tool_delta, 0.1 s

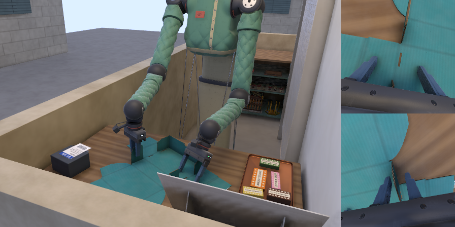R -148 658 1103, 0 100 0, -65 0 76, 30. L 89 690 983, -41 84 -35, -65 0 76, 90. Base. Camera 709, 1 39 92, 100 -2 0

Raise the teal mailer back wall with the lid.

R500499500500500500470 L490501509500504500499 B500500500
